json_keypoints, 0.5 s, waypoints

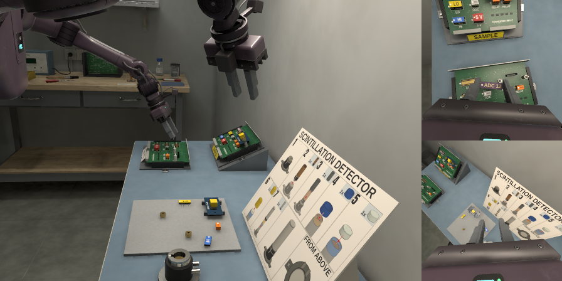R 567 -231 1192, 43 25 -87, 52 -85 1, 31. L 600 412 901, 43 -23 -87, -47 -88 0, 49. Base. Camera 226 -865 1321, 37 87 -32, 93 -38 4
{"right": {"points": [515.8, -261.1, 1295.8, 554.1, -208.9, 1191.7, 580.5, -252.3, 1192.0]}, "left": {"points": [548.5, 439.2, 1006.1, 583.9, 381.3, 901.2, 616.5, 442.6, 901.4]}, "base": [0.0, 0.0, 0.000]}

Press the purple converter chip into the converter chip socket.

{"right": {"points": [516.2, -261.9, 1295.6, 554.3, -208.8, 1191.8, 580.7, -252.2, 1191.7]}, "left": {"points": [563.0, 489.5, 995.6, 611.5, 446.2, 890.4, 626.9, 503.6, 890.7]}}
